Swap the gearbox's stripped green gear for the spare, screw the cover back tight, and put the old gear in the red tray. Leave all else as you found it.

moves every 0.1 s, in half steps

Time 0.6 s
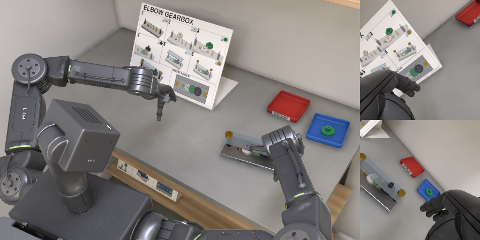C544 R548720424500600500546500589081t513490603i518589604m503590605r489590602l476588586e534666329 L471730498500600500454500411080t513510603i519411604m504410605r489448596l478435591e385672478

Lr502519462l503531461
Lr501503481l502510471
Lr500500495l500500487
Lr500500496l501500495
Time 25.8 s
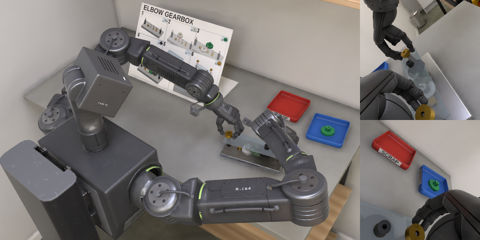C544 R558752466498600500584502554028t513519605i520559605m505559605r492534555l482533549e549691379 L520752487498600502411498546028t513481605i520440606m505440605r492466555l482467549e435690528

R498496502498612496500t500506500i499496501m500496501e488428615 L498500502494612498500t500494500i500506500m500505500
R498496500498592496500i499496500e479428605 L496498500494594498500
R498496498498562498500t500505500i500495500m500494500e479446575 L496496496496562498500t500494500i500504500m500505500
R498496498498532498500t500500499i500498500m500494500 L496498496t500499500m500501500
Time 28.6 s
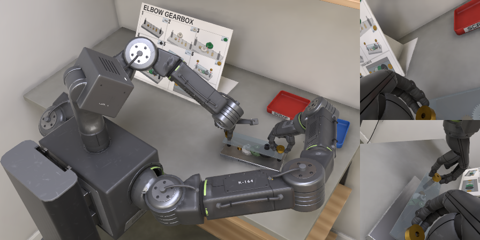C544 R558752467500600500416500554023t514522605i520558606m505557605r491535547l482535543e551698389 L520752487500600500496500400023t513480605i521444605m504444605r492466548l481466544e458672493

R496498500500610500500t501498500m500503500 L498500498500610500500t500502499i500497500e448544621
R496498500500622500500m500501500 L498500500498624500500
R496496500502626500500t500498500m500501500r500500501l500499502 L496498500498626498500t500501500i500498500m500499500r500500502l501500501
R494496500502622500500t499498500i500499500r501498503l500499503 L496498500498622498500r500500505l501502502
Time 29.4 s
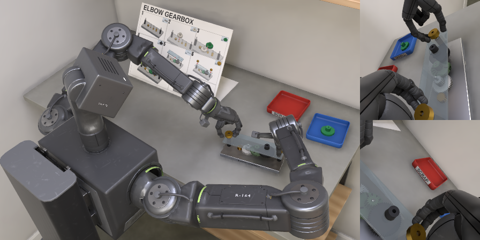C544 R558752466498600499545502589028t513519605i520560606m505560606r492534552l482533548e547693372 L519752487498600500400498495028t513481604i520440605m505441606r492466552l482467548e437680523

R500496502502618496500l500500501 L500496502498616496500r500500502
R498496502500618496500r500500502l500500501e508472587 L502496500496616496500m500500499r500500502e493620538
R498498502500620498500t500501500i500498500m500498500r500500502l501499502e499446610 L500498500496620498500i500501500m500502499r500500502l500500501
R498496502498610498500t500505500i500494500m500494500e488432613 L498500502494610500500t500496500i500505500m500505500
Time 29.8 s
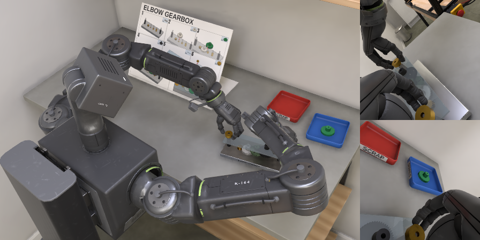C544 R558752467498600501593502536028t513519605i520559606m505559605r492534554l482533549e549688385 L520752487499600502422498563028t513481604i520441605m505441605r492466555l482467549e435697529

R498496500498590498500e477428603 L496498500494592500500
R498496498498558498500t500505500i500494500m500494500e479448573 L496498498496558498500t500496500i500501500m500499500
R498496498498530498500t500501500i500498500m500498499 L496498496498530498500t500497501
Rt501510497i499495498m500495497r500500499l500500499 L496498498t500497501i500499500
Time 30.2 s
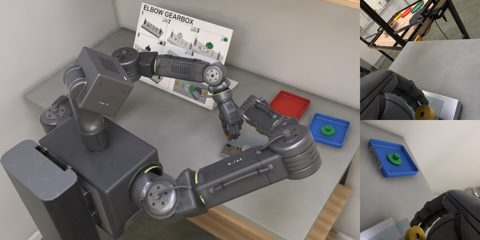C544 R558752467499600501600501494021t512521605i520554606m505555606r492534555l482532550e546678398 L520752487500600499456501590023t513478604i520443605m505442605r492466556l482467550e440706527

Rt502518494i498492497m500492496r500500497l500500498 Lt500496499i500504499m500504499
Rt502515495l501500498 Lt501488496i499508498m500509498r500500498l500499498
R498496498500498498500l501500498 L498500498500498500500t502481493i499511497m499512496l501500498
R498496498500468498500t503514496r500500498l501500498e497492480 L498500500502468500500r500500497l501499498
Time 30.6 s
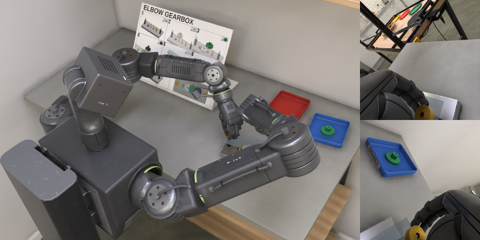C544 R558752467499600500600501493019t512523604i520554605m506555605r492534553l483533548e545678399 L520752487500600499457501590019t513476604i520445605m505444605r492466554l482467548e440706527

R496496498500426500500m499493498r500500498 L498498500502424500500t502480493i499510497l501499498
R494496500500396500500t502515496r500500498l500500498e517546401 L498498500502394500500r500500498
R496498500500384500500t501517495i499491497m500493497r500500498l500500498e522584385 L498498498500384498500r500500498l500500498
R498498498502384500500t501518494i499489496m500490496r500500498e513590391 L496498498498386498500t501481493r500500498l500500498
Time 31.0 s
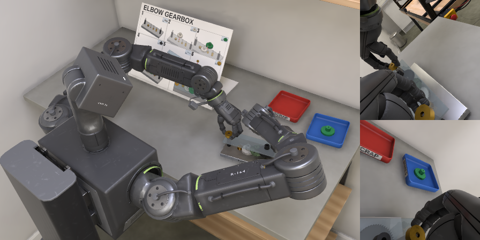C544 R558752467499600499589501546018t514524604i520555606m505555606r492534550l482533545e547684384 L520752487499600501416499554018t513476604i521446605m504446604r492466552l482466546e434694529

R498498498502384500500t501519493i499488496r500501498l500501498e502576410 L496498498498388498500e507432478
R498498498502384500500t501519494 L496498500498386500500r500500498l500500498
R496498498502380500500r500501499 L498498500500380498500
R498496498504376500500 L498498500500374498500
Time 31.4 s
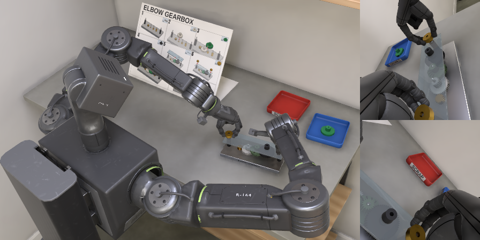C544 R558752466499600498536502593018t513525604i521554605m505555605r492534548l482534544e547694371 L520752487499600499401499486017t512475604i521446605m504445605r492466549l482466544e437684525

R498496500504376500500 L500498500502372498500t503481494r500499498l500499499e570478437
R498498500504374502500t501518494r499501499l500501499 L500498500502372500500e578462413
R498498500504374502500 L498498500502374500500
R496498500504372502500e517516581 L498498500502374500500e573464391
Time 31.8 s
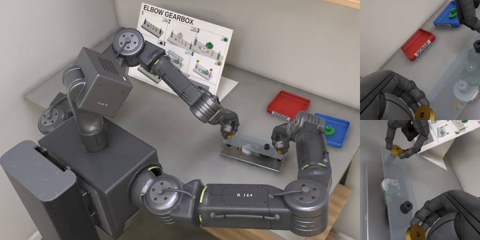C544 R558752466500600499460501592018t513525604i521555605m505555606r491535547l482534543e549698376 L520752487500600499441499420018t512476604i521446605m504446604r492465548l482465543e450680512

R496498500502372502500 L496500500502372502500e569452366
R496496500502388502500t501511497i498493498m500493498 L496498500502388502500t501487497i499505499m500505499r500499500e557452361
R496496500502426502500t500502500i500499500m500499500e503500572 L498496500502424500500t500498500i500501500m500501500r500499500e537474402
R496496502500470500500t500499500i500501500m500501500 L496498500502470500500t500501500i500499500m500499500r500501500
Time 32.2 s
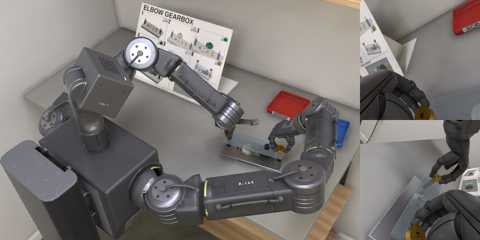C544 R558752466499600501411499546019t513524604i521555606m505556606r491535547l482535543e551699391 L520752487500600500504500400019t512478605i521446605m504445605r492465547l482465543e460672490

R494498500498516500500t500499500i500501500m500501500 L496498500500516500500t501501500i500498500m500498500r500501500e497500508
R496498500498554500500t500499500i500502500m500502500 L496500498500554500500t501501500i500497500m500498500e480510555
R496498500500588500500t500498500i500503500m500503500 L496500498500588500500t501502500i500497500m500497500e461528600
R496498500500612498500t501497500i500503500m500504500 L496500500498610500500m500498500e446544623
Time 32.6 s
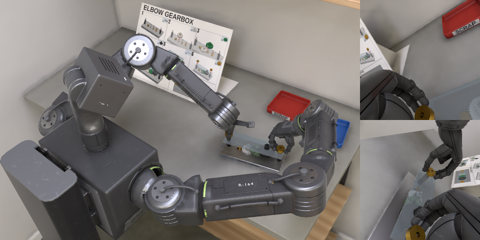C544 R558752466500600500425500566024t513522605i521558606m505558606r491535547l482535543e550698385 L520752487499600500479500402024t512480605i521443605m504443605r492465548l482465543e457673497

R496498500500624500500m500502500 L496498500498622498500
R496496500502626500500t500499500r500500503l500500502e483474431 L496498500498626498500i500499500r500501502l500502502e427528599
R496496500504622500500m501499499r500499503l500499502 L496498500500624498500i499499500m501499500r500501505l500502504
R494496502504618500500t499500500i499500500r500499506l500498505e492492473 L496498500500620498500i499499500r500500504
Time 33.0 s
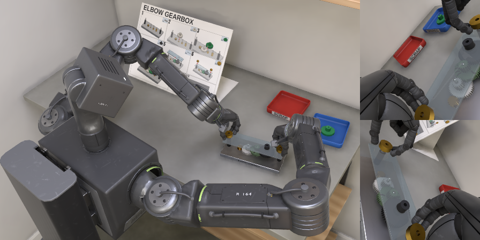C544 R558752466500600498483502599028t513519605i521559606m505560606r491535549l482534544e548694372 L520752487499600500423499436026t513481605i521442605m504442605r492466549l482466544e445678516

R494496502502620500500l500499503 L498498502498620498500r500500503
R498496502502624498500r500499504 L496500502498622500500i500499500l501500501
R500496502502622496500r500500502l501500501 L498498502498620498500r500500502l501500501
R498496504502618496500l501500501 L500496500496616496500l500500501e477582541
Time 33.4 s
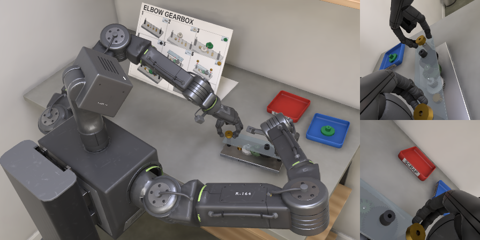C544 R558752466498600499562502578028t513519605i520560606m506560605r491534554l482533548e548693374 L519752487498600501401498515028t513481605i520441605m505441605r492466553l482467547e435683525

R498496504502618498500l501500501e508468589 L502496500496618498500r500500502l500500501e492622534
R498496504500620498500t500502500i500497500m500498500r500500501l500500502e497440612 L500498502496620498500t500497499i500501500m500501500l500500502
R498496500498608498500t500505500i500494500m500495500e487430611 L498498502496610498500t500494499i500504500m500504500l500500502
R498496498498586496500t500505500i500494500e477430599 L496498500496588498500t500495500m500504500
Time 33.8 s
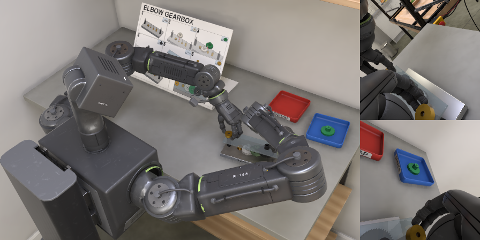C544 R558752467498600501598502518024t513521605i520557606m506558605r491534556l482533549e548685390 L520752487500600501436499577024t513478604i520442605m505442605r492466555l482467549e437702529

R498496498498556496500t500505500i500494500m500495500e479448569 L496496496496554500500i500502500m500504500
R498496498t501504499i500497499m500499499 L496496496498526500500t500499500m500501500
Rt502512497i499494498m499496498r500500498l501500499 Lt500491497i499504499m500504498r499500499l500500499
Rt503519494i498491497m499493497l501500498 Lt501485495i499506498m500506497r500500497l501500498
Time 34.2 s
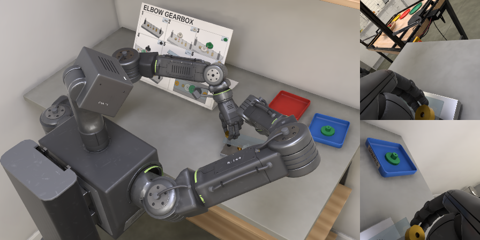C544 R558752467500600500600500493020t512523605i521554606m505556605r491534555l482533550e545678398 L520752487500600499457501590020t513477604i520444605m505444605r492466555l482467550e440706527

Rt503515495i498492497m500494498r500500497 Lt501489497i499505499m500505498
R498496498500498500500t503516495i498491497m500493498l501500498 L498498498500496500500t501487496i499505499m500506498l501500498
R498496498500464500500r500500498l500500498e500494476 L498498500502464500500r500500498l500500498
R498496500500422500500r500500498l500500498 L498498500502422500500r500500498
